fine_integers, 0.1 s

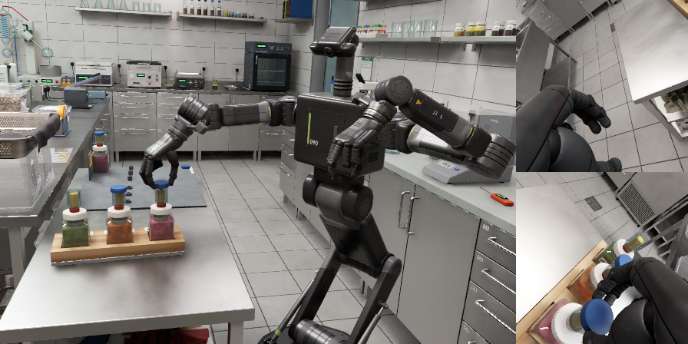R 630 -117 204, -4 -4 -100, 97 -22 -3, 35, tips 15 20 124, 24 70 125, 6 71 125, -11 43 56, -22 42 51. L 404 341 303, 0 0 -100, -97 24 0, 37, tips 15 -21 125, 24 -73 125, 7 -73 125, -10 -40 66, -21 -39 59. Base. Camera 1279 967 585, -66 -70 -26, -74 67 5
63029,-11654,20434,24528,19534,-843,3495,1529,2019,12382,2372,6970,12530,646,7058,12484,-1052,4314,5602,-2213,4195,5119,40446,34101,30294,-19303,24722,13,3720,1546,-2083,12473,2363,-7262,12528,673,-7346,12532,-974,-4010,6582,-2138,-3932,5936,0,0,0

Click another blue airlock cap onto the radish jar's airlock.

63046,-11659,20424,24526,19533,-840,2045,1632,4107,11843,2242,6004,12284,625,6048,12172,-1073,4344,5592,-2174,4195,5118,40446,34100,30291,-19294,24710,28,3732,1551,-2091,12474,2359,-7257,12530,668,-7328,12468,-978,-4001,6582,-2065,-3890,5925,-14,-17,0
